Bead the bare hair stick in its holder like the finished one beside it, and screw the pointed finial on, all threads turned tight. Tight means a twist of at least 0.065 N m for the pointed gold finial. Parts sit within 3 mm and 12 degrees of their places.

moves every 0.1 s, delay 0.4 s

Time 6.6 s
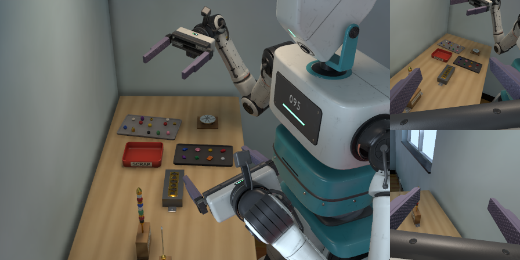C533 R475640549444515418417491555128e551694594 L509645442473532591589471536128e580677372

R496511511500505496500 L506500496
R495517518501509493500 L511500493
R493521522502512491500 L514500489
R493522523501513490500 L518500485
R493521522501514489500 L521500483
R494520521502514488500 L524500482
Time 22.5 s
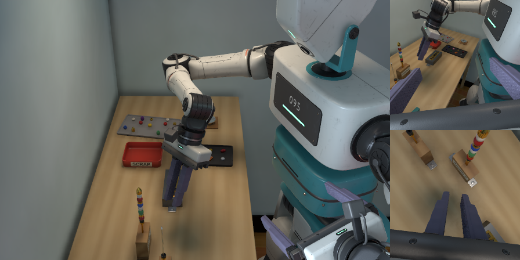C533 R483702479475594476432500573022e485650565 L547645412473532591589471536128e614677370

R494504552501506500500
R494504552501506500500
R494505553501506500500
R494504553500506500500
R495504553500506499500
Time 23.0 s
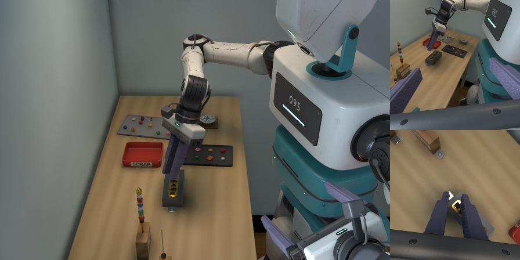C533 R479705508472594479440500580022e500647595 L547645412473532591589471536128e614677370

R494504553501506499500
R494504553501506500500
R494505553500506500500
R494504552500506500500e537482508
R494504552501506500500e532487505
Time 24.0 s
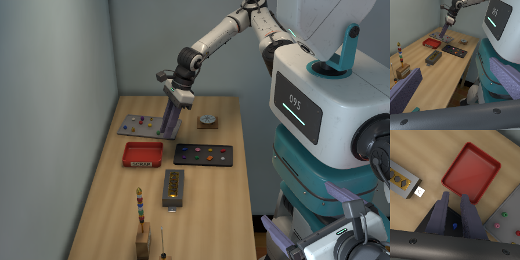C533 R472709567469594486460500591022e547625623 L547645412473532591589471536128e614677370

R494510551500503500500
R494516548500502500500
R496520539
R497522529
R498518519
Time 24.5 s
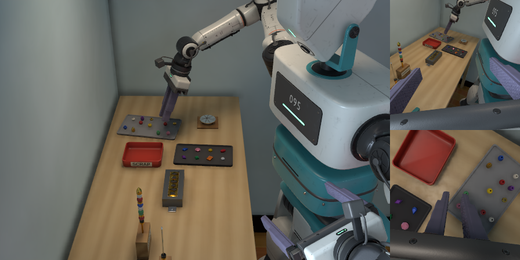C533 R470711594468594488467500594022e558620623 L547645412473532591589471536128e614677370

R499513511
R499506505
hold
hold
hold
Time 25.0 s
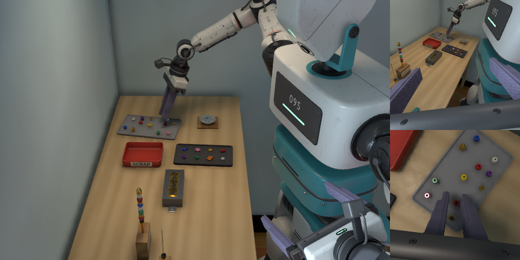C533 R467722614468594489468501595022e555623623 L547645412473532591589471536128e614677370

hold
R500506499
R500512499
R499515500
R500515500
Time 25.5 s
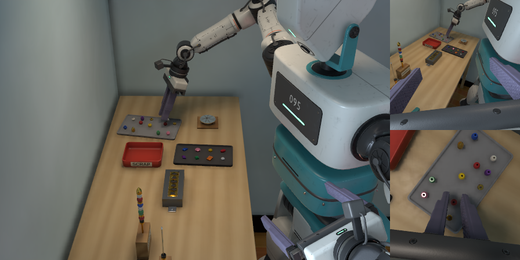C533 R467723615468594489468500595022e555623623 L547645412473532591589471536128e614677370

R500511500
R500506500500500500487
R500503500
R501503500
hold
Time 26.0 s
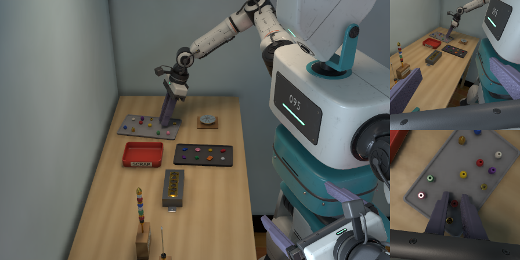C533 R467730615468594489468500595022e552624623 L547645412473532591589471536128e614677370

hold
hold
hold
hold
R500491500
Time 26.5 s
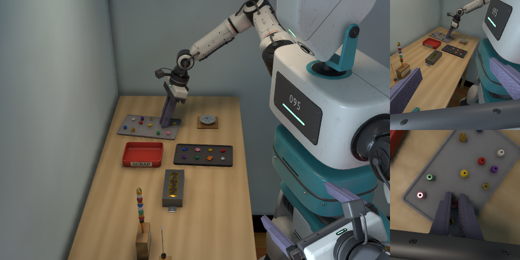C533 R467731614468594489468500595014e551625623 L547645412473532591589471536128e614677370

R500480500e512499501
R500468495
R500461489
R502465475
R502473461500499500500
R502481453500497500500
R502487448500496499500e492502500
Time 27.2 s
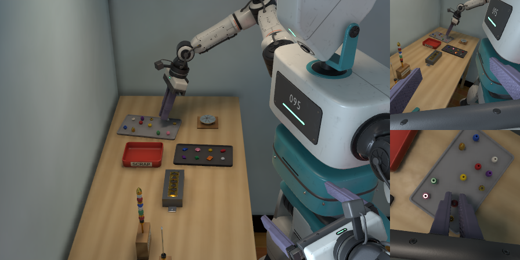C533 R467721613467594489468500595014e555624623 L547645412473532591589471536128e614677370

R503489446499496499500e488505500
R503489446499496500500e486505500
R503489446499496500500e481509500
R503489446500495500500
R503489446500494500500
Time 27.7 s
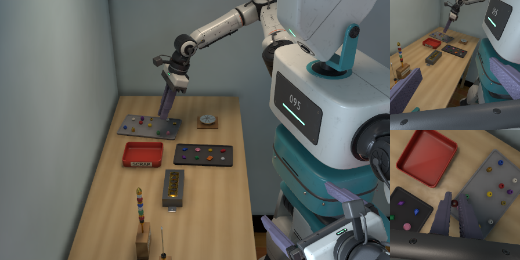C533 R469708589468594489464499593014e557620623 L547645412473532591589471536128e614677370

R503489446499494500500
R503488446499495500500
R503488446500495500500
R503489446500494500500
R502489446499494500500
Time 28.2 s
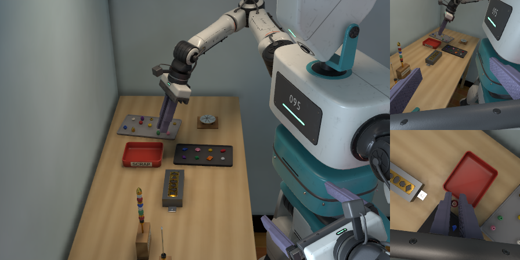C533 R470703562469594486457499590014e545626622 L547645412473532591589471536128e614677370

R503488446499494500500
R503489446500494500500e451514465
R503489446500494500500e453510458
R503488446499494500500
R503488446499494500500
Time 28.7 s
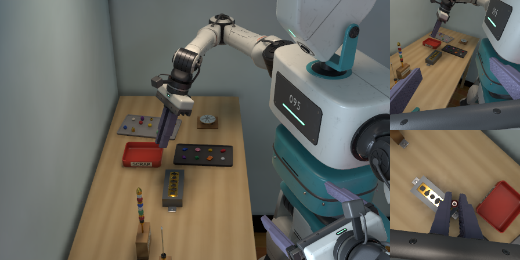C533 R472695529471594482447500584014e520637613 L547645412473532591589471536128e614677370

R503489446500494500500
R503489446500494500500
R504489446499495500500
R504488446499495501500
R503488446499495501500
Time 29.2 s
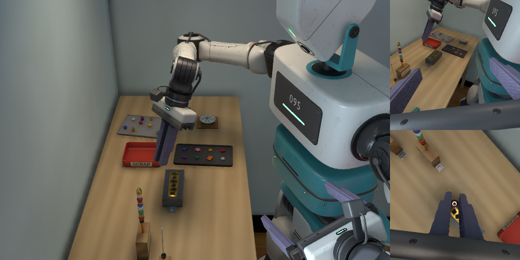C533 R474689499474594479437500578014e495643589 L547645412473532591589471536128e614677370

R503489446499496500500 L500500500
R503490446499496500500
R503492446
R503495447499498501500
R503498452
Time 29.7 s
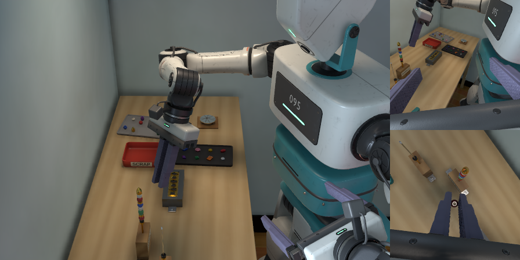C533 R476682468476594477430500571014e482642558 L547645412473532591589471536128e614677370

R502500460
R501501471
R500501482
R499501492
hold
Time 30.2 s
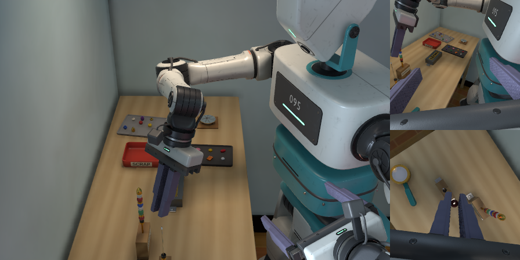C533 R478680440477594476427499569014e483638530 L547645412473532591589471536128e614677370

hold
R500500500
hold
R501502500
R501505501
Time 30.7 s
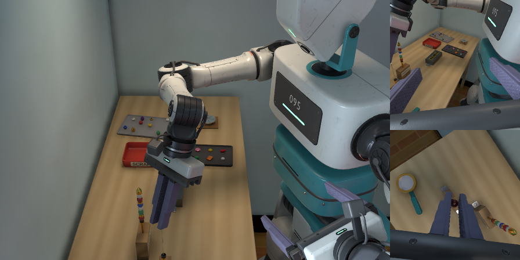C533 R478680433476594475427500569014e485637522 L547645412473532591589471536128e614677370

R500506501
R500506500
R500506500
R500506500
R500510500
R500517500
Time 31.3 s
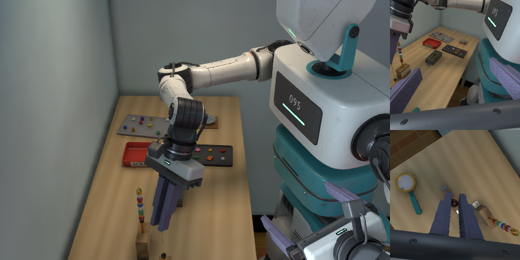C533 R478682433476594475427500569014e485638522 L547645412473532591589471536128e614677370

R500526500
R500532500
R500533500500500499500
R500529500
R499520500
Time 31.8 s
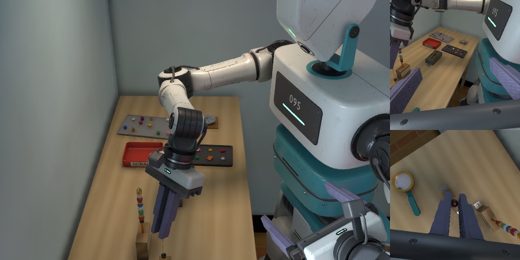C533 R478689433476594475427500569014e485641523 L547645412473532591589471536128e614677370

R500513500
R500506500
R500502500
hold
hold
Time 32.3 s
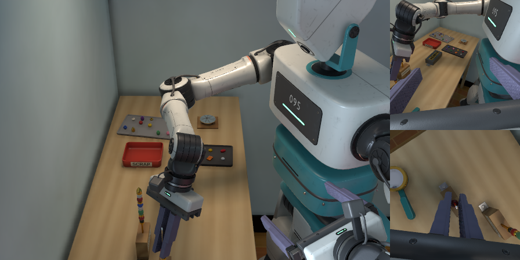C533 R478704433477594475427500569014e486649524 L547645412473532591589471536128e614677370

hold
hold
hold
R500500500500500500510
R500500500500500500509
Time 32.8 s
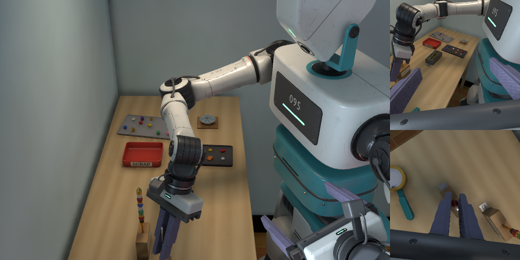C533 R478705433477594475427500569014e486650525 L547645412473532591589471536128e614677370

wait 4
R501499501
R505496505
R510491511
R516486521
R519485530500500500497
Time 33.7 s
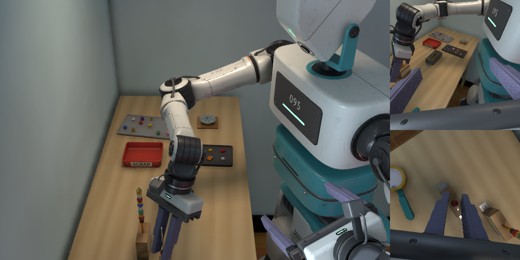C533 R478705433477594475427500569023e486650525 L547645412473532591589471536128e614677370

R513491539
R505498547501502500500
R499503551501505499500
R497505553501508499500
R496506555501510500500
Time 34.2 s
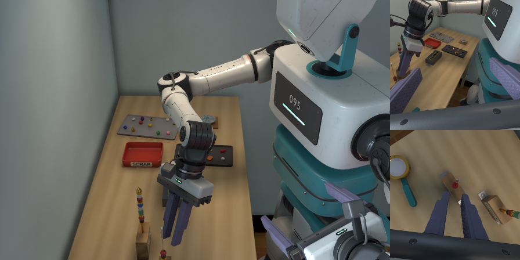C533 R485699442477594474427501569023e484648532 L547645412473532591589471536128e614677370

R496506555501511500500
R497505554501513499500e510497547
R496505554501514499500
R496505554501515500500
R497505554501516500500
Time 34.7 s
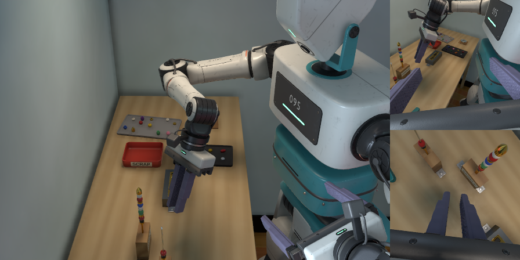C533 R485700470474594477435500576020e484650557 L547645412473532591589471536128e614677370

R496505554501516499500
R496505554501516499500
R497504554500517500500
R497504554500517500500
R497505554501517500500
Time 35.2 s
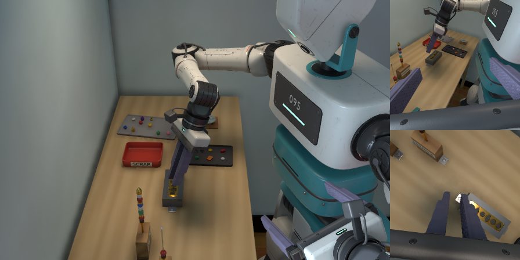C533 R483703501469594485458500591020e493649584 L547645412473532591589471536128e614677370

R497505554501517500500
R496505554501518500500
R497505554500517499500
R497505554500516499500
R497504554501516500500
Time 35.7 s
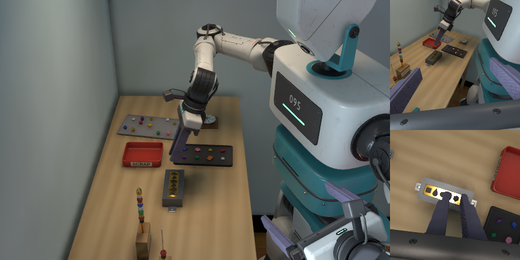C533 R481705531467594496489501599020e513642608 L547645412473532591589471536128e614677370

R498504554501516500500e538483510
R497504554500515500500
R497505553500514500500
R498505554501513500500
R498505553501511500500
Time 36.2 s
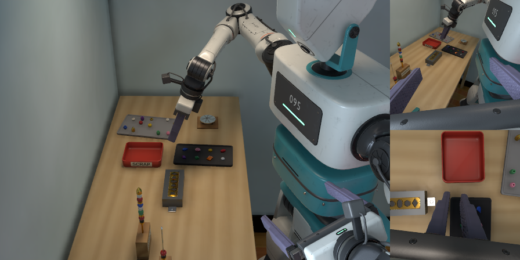C533 R479708561468594507522500598020e537629621 L547645412473532591589471536128e614677370

R498506553500510500500e519493499
R497510552500508500500e516496500
R497515548500506500500
R498520539
R498522530501501500500
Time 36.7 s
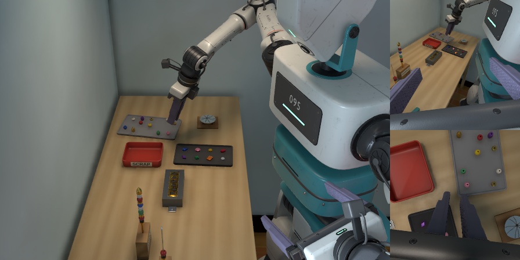C533 R478711591471594515546500589020e554621623 L547645412473532591589471536128e614677370

R499518519
R499513510
R500506504
hold
hold
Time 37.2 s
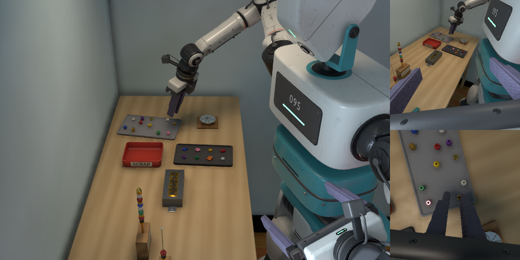C533 R476720615473595518555500584020e558620623 L547645412473532591589471536128e614677370

R500500500
R500501500
R500506500
R500512500
R500515500
R499514500
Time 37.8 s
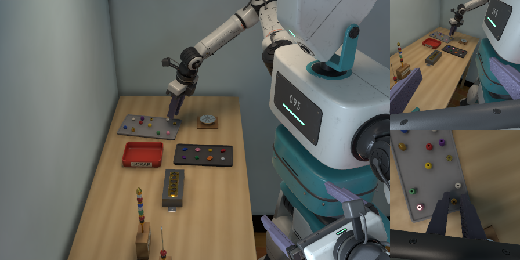C533 R476723618472594518555500584020e556620623 L547645412473532591589471536128e614677370

R500510501
R500506500500500500489
R500504499
R500502500
R500501500
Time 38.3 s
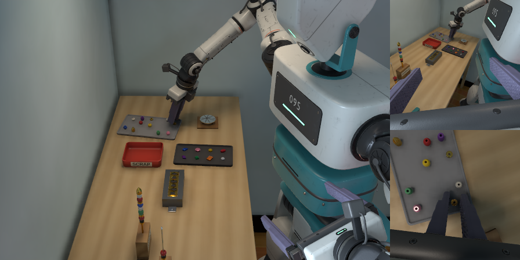C533 R476729618473594518555500584020e553622623 L547645412473532591589471536128e614677370

hold
hold
R500491500500500500496
R500481500
R500468495
R500460489e517493499
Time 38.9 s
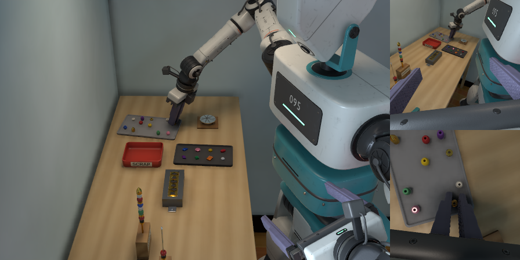C533 R476731618473594518555500584012e552622623 L547645412473532591589471536128e614677370

R500465475500498500500e512498500
R500474461500496500500e501501500
R500482452500494500500e494504501
R500487447500491500500
R499488446500489500500
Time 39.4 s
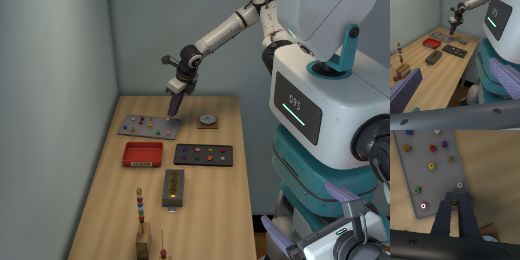C533 R476718616472594518555500584012e558619623 L547645412473532591589471536128e614677370

R500489445499488499500
R500489445499487499500
R500489445500486500500
R500489445500486500500
R500489445499485500500
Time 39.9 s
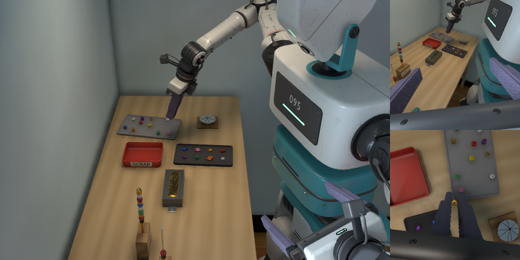C533 R476707590470594515542499591012e554621623 L547645412473532591589471536128e614677370

R500489445499484500500
R500489445500484500500
R500489445500484500500
R500489444499483500500e453518469
R500489444499483500500e455512466
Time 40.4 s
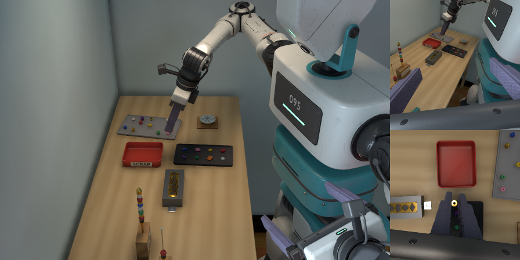C533 R476701559467594506517500599012e535630620 L547645412473532591589471536128e614677370

R501489445500483500500
R500488445500483500500
R500488445499484500500
R501488445499484500500
R502489445499484500500
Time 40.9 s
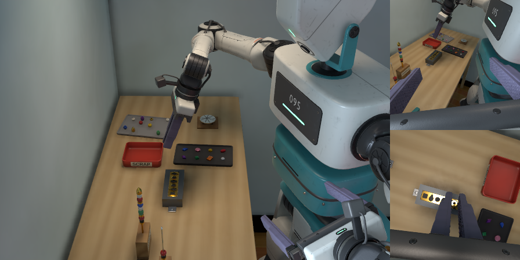C533 R477695528467594495485500599012e508641605 L547645412473532591589471536128e614677370

R501489445500485500500
R500488445500486500500
R501488445499487500500e486493452
R501489445499488501500e489491456
R501489445499489501500
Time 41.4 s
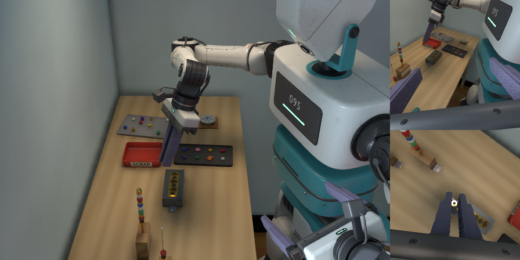C533 R477688497471595485454500589012e489644579 L547645412473532591589471536128e614677370

R501490445499490500500
R501492445499491500500
R500495447499494500500
R500498452
R500500459498499501500
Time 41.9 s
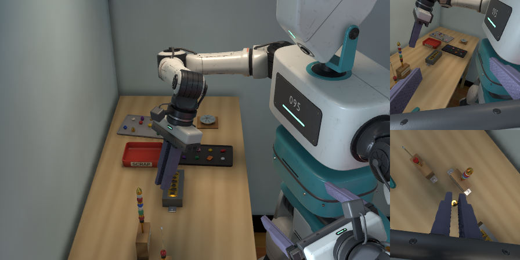C533 R478682469475595480436499577012e481640551 L547645412473532591589471536128e614677370

R499501471
R499501482
R499501492
hold
hold
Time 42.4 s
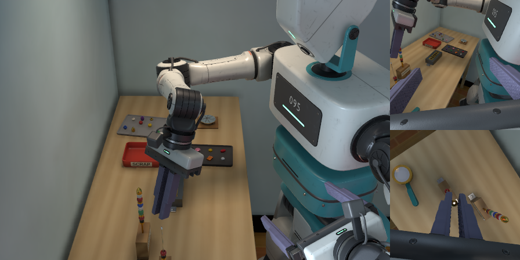C533 R479679438478595477427500568012e484636526 L547645412473532591589471536128e614677370

R500503500
R500505500
R500506500
R500505500
R500505500
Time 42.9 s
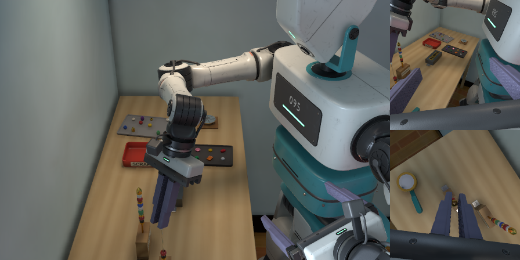C533 R478680434477594476427500568012e485636522 L547645412473532591589471536128e614677370

R500506500
R500510500
R500515500
R499522500
R500528501
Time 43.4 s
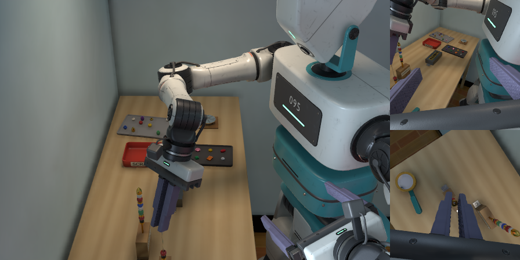C533 R478682433477594476427500568012e485637522 L547645412473532591589471536128e614677370

R500528500
R500524500
R500517500
R500511500
R500505500
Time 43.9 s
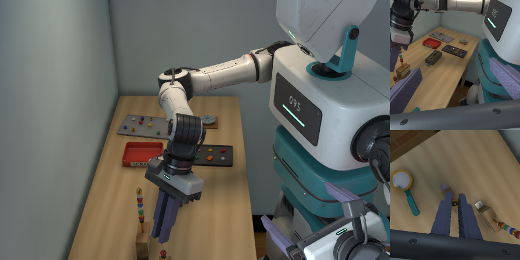C533 R478693434477594476427500568012e485643523 L547645412473532591589471536128e614677370

hold
hold
R500500500
hold
hold
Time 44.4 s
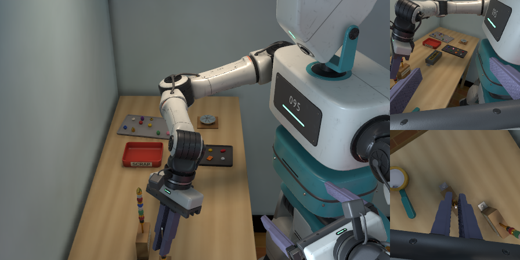C533 R478701433477594476427500568012e485647524 L547645412473532591589471536128e614677370

hold
hold
hold
R500500500500500500510
hold
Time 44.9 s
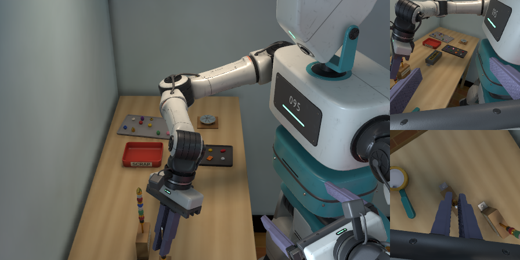C533 R478701434477594476427500568012e485647524 L547645412473532591589471536128e614677370

hold
hold
hold
hold
R502499502
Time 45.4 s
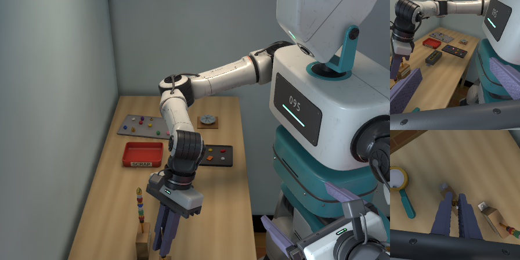C533 R478701434477594476427500568012e485647524 L547645412473532591589471536128e614677370

R506495506
R511490513
R517485524
R517486534501501500500
R508494543501503499500
R498501549500506499500
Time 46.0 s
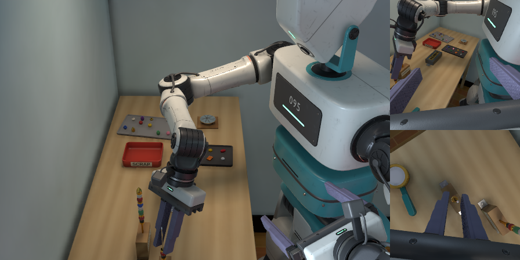C533 R480700436477594475427500568022e485647525 L547645412473532591589471536128e614677370

R493505553500511500500
R492507553501515500500
R491507551501518499500
R491506548501519499500
R492506545501518500500
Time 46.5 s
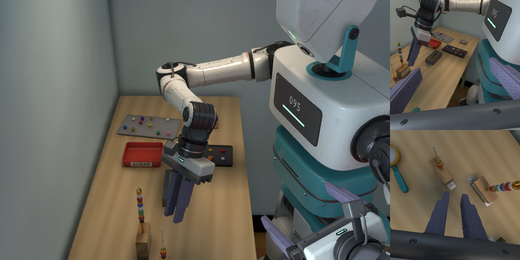C533 R484696458475594477432500573022e482646542 L547645412473532591589471536128e614677370

R493505542501518500500
R494505541501519500500
R494505539500519500500
R494505538500518500500
R494505537501518499500
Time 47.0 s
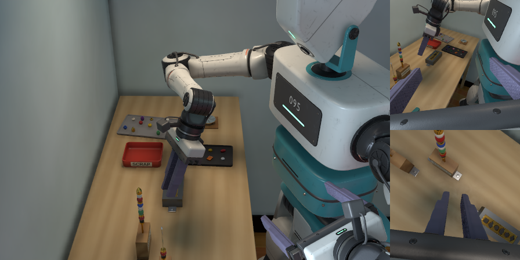C533 R480699484469594486460500592022e485649564 L547645412473532591589471536128e614677370

R494504536501518500500
R495504535501518500500
R495504535500518500500
R495504535500518500500
R495504535501518500500e513494519
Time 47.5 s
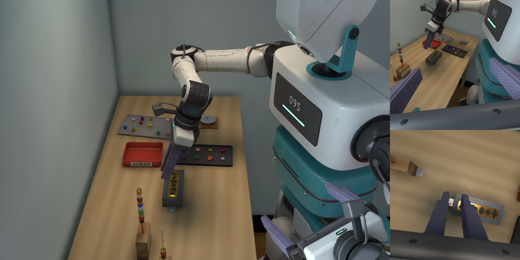C533 R476702506467594498495500600022e490649580 L547645412473532591589471536128e614677370

R495504534501518500500e513493518
R495504534500518500500
R495504535500519500500
R495504536500519500500
R495504536500518500500
